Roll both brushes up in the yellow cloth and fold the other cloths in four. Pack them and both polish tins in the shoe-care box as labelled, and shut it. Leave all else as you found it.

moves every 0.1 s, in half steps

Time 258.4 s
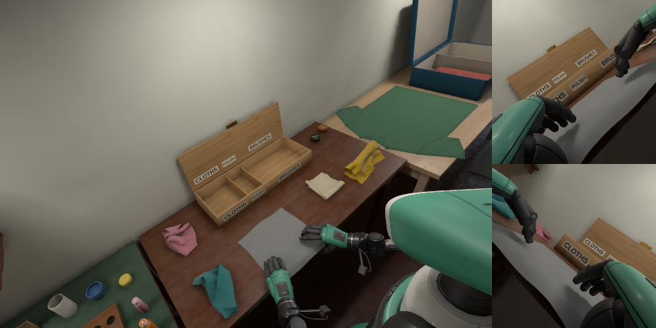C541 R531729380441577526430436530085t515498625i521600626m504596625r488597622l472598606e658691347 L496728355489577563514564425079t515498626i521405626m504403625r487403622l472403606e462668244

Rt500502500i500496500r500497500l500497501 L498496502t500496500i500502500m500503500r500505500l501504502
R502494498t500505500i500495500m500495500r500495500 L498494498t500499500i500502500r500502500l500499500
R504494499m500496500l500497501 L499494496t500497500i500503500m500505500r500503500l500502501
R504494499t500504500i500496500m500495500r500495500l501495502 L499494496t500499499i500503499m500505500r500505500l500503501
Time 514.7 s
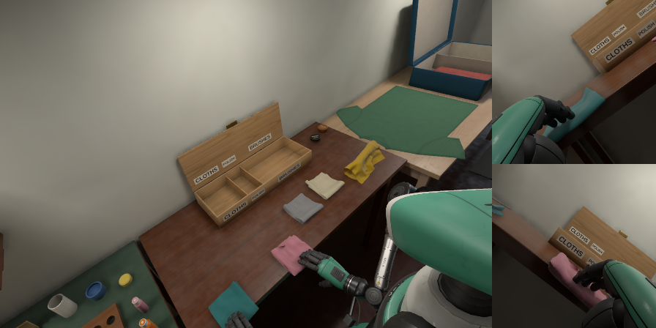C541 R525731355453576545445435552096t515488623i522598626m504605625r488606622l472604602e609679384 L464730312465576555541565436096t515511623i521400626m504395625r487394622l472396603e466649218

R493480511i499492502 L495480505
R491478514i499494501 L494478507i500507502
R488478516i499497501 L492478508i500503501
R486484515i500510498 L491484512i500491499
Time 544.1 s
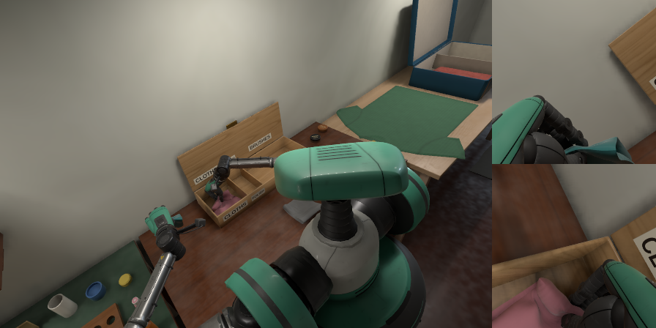C541 R437718441518598495406519529000t515537625i520552626m503551626r488547621l473549609e533657419 L401674387469581550544559432000t515466624i524452625m503451625r487453622l472451609e419642262

R501500506502520509500t500504499i501502499m501502499r500507500e518500512
R500500508504522511500t500497499i500508500m500508499r500507500l500512500
R498500508506522512500t500499500i500504499m500503500l500505500
R499500506506522512500t500493500i500508499m500508500r500508500l500508500
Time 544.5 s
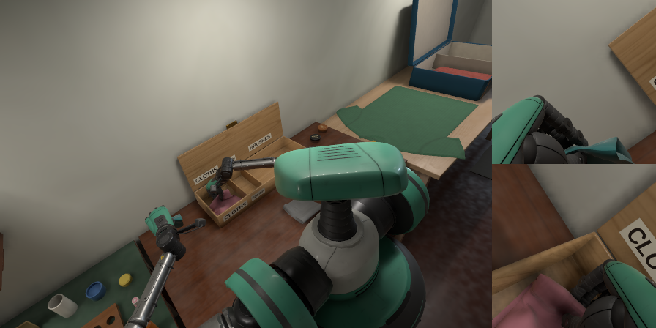C541 R437718443510599495411511543006t515536624i521558626m504558625r488555621l472559609e537657421 L401674387469581550544559432000t515466624i524452625m503451625r487453622l472451609e419642262

R501500506508522512500t500497500i500502500m500502500r500505500l500503500
R502500509508520512500t500495500i500504500m500504500r500506500l500505500
R504500509508518512500
R505500513509518514500l500503500
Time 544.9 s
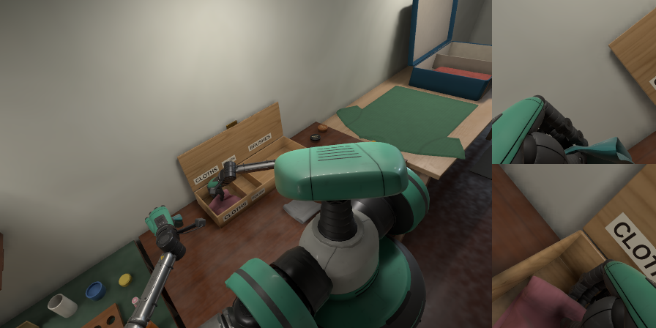C541 R436718444502600499416503555014t515532624i521561625m504561625r488562621l472563609e540659422 L401674387469581550544559432000t515466624i524452625m503451625r487453622l472451609e419642262

R507498516511518515500m500501500r500501500
R508498518511518515500
R511498517511518513500
R511500515510516510500e517504506
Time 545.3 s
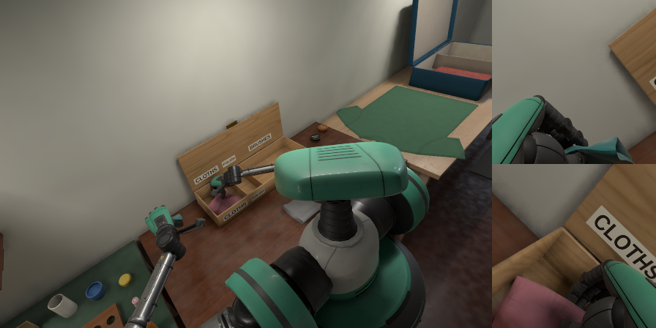C541 R438718448491599508426489566017t515531624i521563625m504563625r488563621l472566609e545661424 L401674387469581550544559432000t515466624i524452625m503451625r487453622l472451609e419642262

R509498514510514510500e513502505
R508498512508510508500
R506496508506506508500
R505492503505504505500
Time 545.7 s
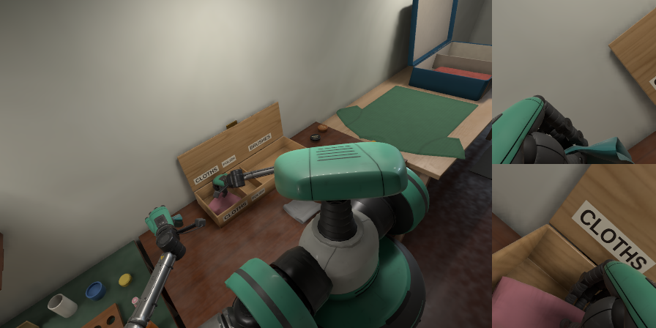C541 R439718451487598514432481570017t515531624i521563625m504563625r488563621l472566609e547662425 L401674387469581550544559432000t515466624i524452625m503451625r487453622l472451609e419642262

R504488501503502503500
R502480500
R502474500502500500500
R502466498
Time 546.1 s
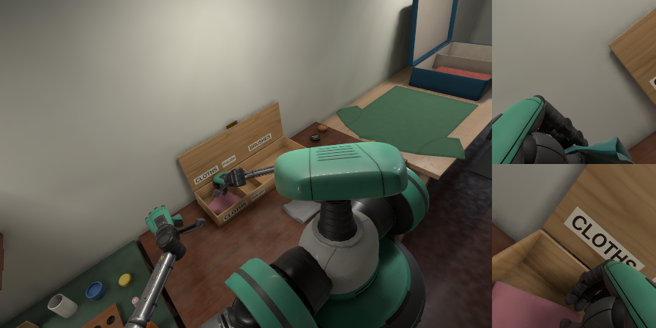C541 R439714451485598516433478571017t515531624i521563625m504563625r488563621l472566609e549661425 L401674387469581550544559432000t515466624i524452625m503451625r487453622l472451609e419642262

R502464498502500502500
R502464498502500502500
R503466497t500498500i500502500m500501500r500502500l500501500
R507464497502500500500
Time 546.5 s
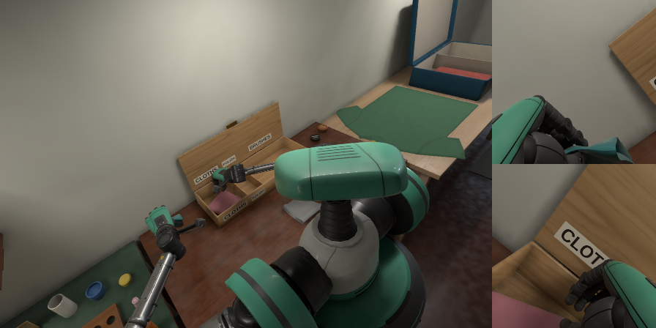C541 R440708451483597517433476571017t515531624i521563625m504563625r488563621l472566609e550659427 L401674387469581550544559432000t515466624i524452625m503451625r487453622l472451609e419642262

R509464496503500503500t500497500i500503500m500503500r500503500l500502500
R513464495l500502500e516482510
R516462491t500498500i500502500m500503500r500502500l500503500
R520462492502500500500t500497500i500503500m500503500r500503500l500503500
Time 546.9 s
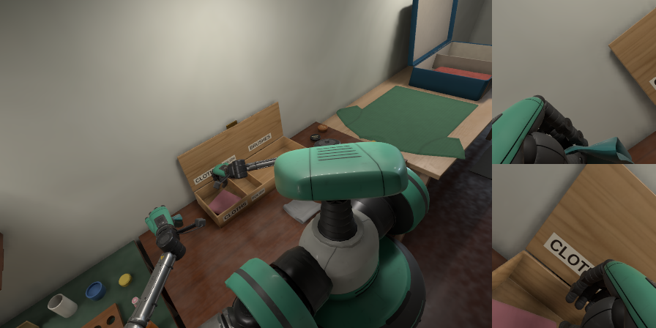C541 R442699450482597519434474570023t515528624i521566625m504566625r488566621l472568609e553656428 L401674387469581550544559432000t515466624i524452625m503451625r487453622l472451609e419642262

R519466490l500503500
R516472493502500502500t500497500i500503500m500503500r500503500l500503500
R512478494
R507488497m500501500
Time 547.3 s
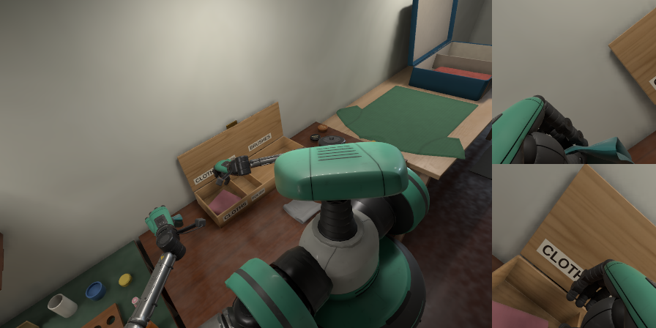C541 R445694448481596520434472570029t515525624i521569625m504569625r488570621l472572609e557654430 L401674387469581550544559432000t515466624i524452625m503451625r487453622l472451609e419642262

R502494498
hold
hold
R510494500t500499500i500501500m500501500r500501500l500501500 L513498499498500500500
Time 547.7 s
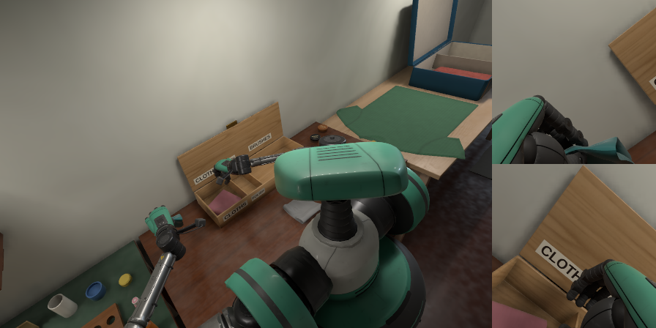C541 R446693448481596520434472570030t515524624i521570625m504569625r488570621l472572609e557654430 L401674387469581550544559432000t515466624i524452625m503451625r487453622l472451609e419642262

R522488503t501497500i500503500m500503500r500503500l500503500 L525498499497500497500
R531482507502500500500 L535498500495500497500
R539478509 L537498498495498497500
R543474510t500497500i500503500m500503500r500503500l500503500 L544498498495500497500
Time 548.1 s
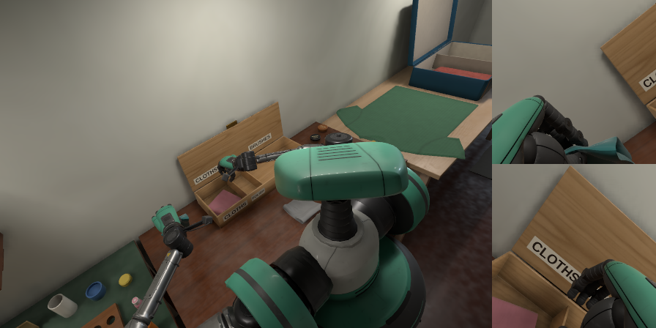C541 R451690449481596521434472570035t515522624i521572625m504572625r488573621l472575609e563653431 L407674387470583547545556431000t515466624i524452625m503451625r487453622l472451609e419642263

R547474511500502500500e545482508 L546498496493500496500
R549474511t500495500i500504500m500504500r500504500l500504500 L550500497493500496500
R550476514500502500500t500497500i500502500m500502500r500502500l500502500 L551500499493500496500
R550480515t500495500i500504500m500504500r500504500l500505500 L553500502493498496500
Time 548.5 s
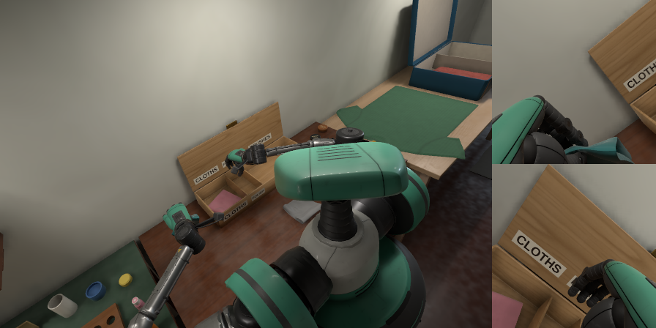C541 R461685452480596521435471570043t515518624i521576625m504576625r488577621l472578610e572650433 L417674386472586543547551428000t515466624i524452625m503451625r487453622l472451609e418642266

R550486515502502500500t500498500i500502500m500502500r500502500l500502500 L553498502491498494500
R549492517t500495500i500505500m500505500r500505500l500505500 L552498504491500494500
R549494519t500498500i500502500m500502500r500502500l500501500 L550498507493500496500
R550494522500502500500t500495500i500505500m500505500r500505500l501505500 L547500511493500496500
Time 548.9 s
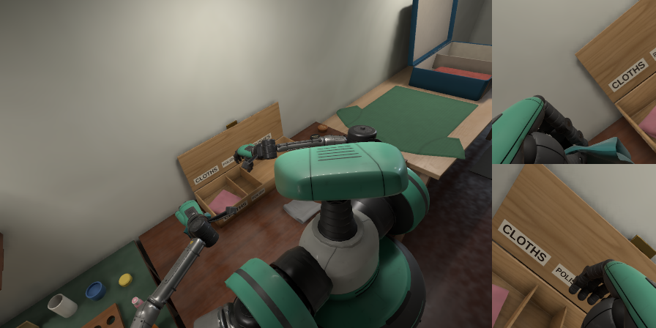C541 R471682456480595522436470570051t515514624i521580625m504580625r488581621l472583610e582649432 L427674387475589538549546426000t515466624i524452625m503451625r487453622l472451609e416644272

R554494523t500498500i500502500m500502500r500502500l501501500 L544500514493500494500
R556496525500502502500t500495500i500505500m500505500r500505500l500505500e556484490 L543500518493500494500e492502554
R559496528t500498500i500502500m500502500r500502500l500501500 L545502520493498496500e491502559
R559496528500504500500t500495500i500505500m500505500r500505500l500504499 L548502523493498496500
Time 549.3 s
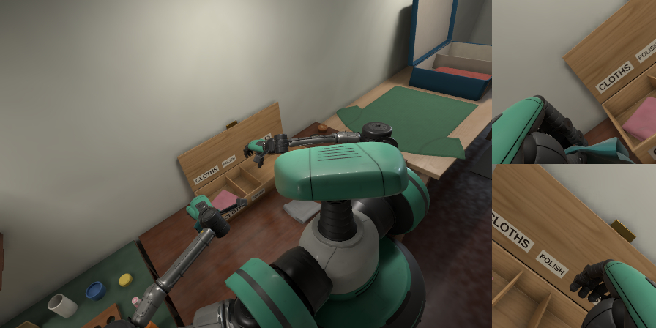C541 R484681462480595523437470571060t515510625i522584625m504584625r488585621l472587610e594646430 L437675391478592533551540424000t514466624i524452625m503451626r487453622l472451609e414645283

R559496528t500498500i499502500m500502500r500502500l500501500 L550506526493500496500
R557498529500504500500t500495500i499505500m500505500r500505500l500503499 L551506530493500496500
R557498529t500498500i500502500m500502500r500502500 L551508530493498494500
R555496527500502500500t500495500i500504500m500505500r500505500l500504499 L553510530495498495500
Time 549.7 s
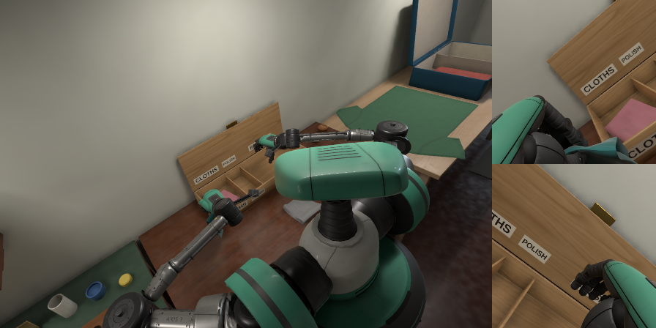C541 R494681467480595523439470573068t515506625i521589625m504589625r487589621l473588610e604644426 L446676396480594529553535422000t514466624i524452625m503451626r487453622l472451609e414647298

R553496527500502500500t500497500i500502500m500502500r500502500l500505498 L553512530495500497500e513506571
R548496523502504500500t500495500i500504500m500504500r500504500l499507498 L549512530495500497500
R544498522t500497500 L545510529493500496500
R539500519500502500500t500497500i500503500m500503500r500503500l499506498 L541514526493500494500
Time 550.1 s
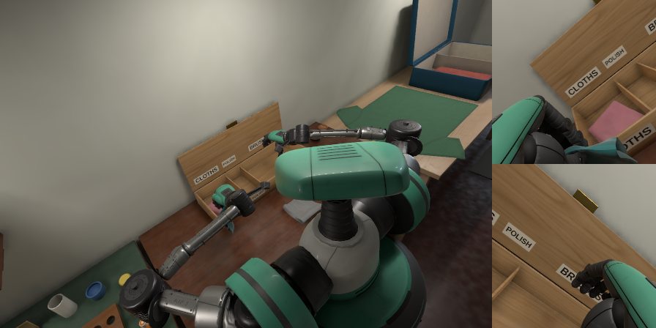C541 R504680472480595524440469574076t515501625i521592625m504592625r487593621l473592608e612642422 L457679402483595525554530421000t514466624i524452625m503451626r487453622l472451609e417649312

R533498518i500502500 L535514525495500495500
R520498511 L528514521495500495500
L523514516493500496500
L515516516493500496500
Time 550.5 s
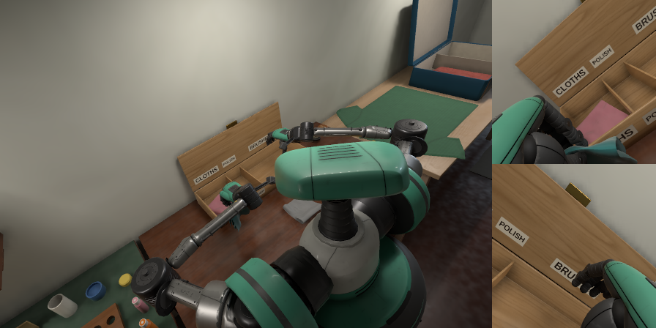C541 R509680474480595524440469574079t515500625i521594625m503594625r487594621l472596607e615641420 L463682407486597520555524420000t514466624i524452625m503451626r487453622l472451609e420651320

L508516518495500497500
L501518521495500495500
L497520524495500495500e507500514
L492522527495500497500
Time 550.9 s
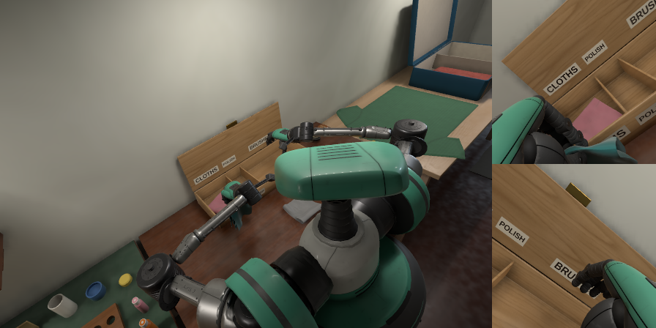C541 R509680474481595524440469574079t515500625i521594625m503594625r487594621l472596607e615641420 L463687411489598516556519419000t514466624i524452625m503451626r487453622l472451609e422652323

L489520530495500497500
L487520528495500495500
L488520526495500495500
L486518524493500496500
